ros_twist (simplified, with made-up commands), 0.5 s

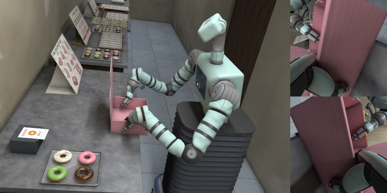R 503 -138 836, 50 -1 -87, 2 100 0, 5, tips 13 31 104, 18 49 105, 3 49 105. L 508 111 830, 50 -1 -87, 2 100 0, 3, tips 12 -30 104, 16 -46 105, 4 -46 105. Base. Camera 613 1311 1676, -14 -87 -47, -99 9 13

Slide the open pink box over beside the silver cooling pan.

right_twist: {linear: {x: 0.000, y: 0.000, z: 0.000}, angular: {x: 0.00, y: 0.00, z: 0.00}}
right_gripper: {position: 0.000}
right_thumb: {thumb_x: 0.000, thumb_y: 0.000, thumb_z: 0.000}
right_index: {index_x: 0.000, index_y: 0.000, index_z: 0.000}
right_middle: {middle_x: 0.000, middle_y: 0.000, middle_z: 0.000}
left_twist: {linear: {x: -0.001, y: 0.002, z: -0.009}, angular: {x: -0.01, y: -0.16, z: 0.00}}
left_gripper: {position: 0.000}
left_thumb: {thumb_x: 0.000, thumb_y: 0.000, thumb_z: 0.000}
left_index: {index_x: 0.000, index_y: 0.000, index_z: 0.000}
left_middle: {middle_x: 0.000, middle_y: 0.000, middle_z: 0.000}
cmd_vel: {linear: {x: 0.000, y: 0.000}, angular: {z: 0.000}}
